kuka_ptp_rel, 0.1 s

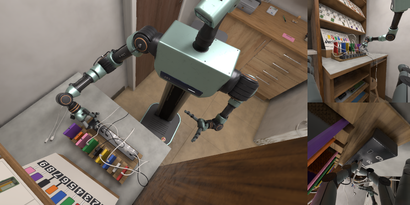R joints 10 40 80 83 -92 144, 470 -335 939, 7 69 -72, -84 -35 -42, 47, tips 0 -10 144, 12 104 128, -12 6 143. L joints -54 22 95 147 -76 -60, 165 170 947, 56 -80 20, -81 -58 -5, 126, tips 0 96 132, 12 -103 128, -12 -103 128. Torso joints 807. Base. Camera 571 8 1848, -43 -11 -90, -48 87 12

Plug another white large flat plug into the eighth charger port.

R: GRIP(32.8)
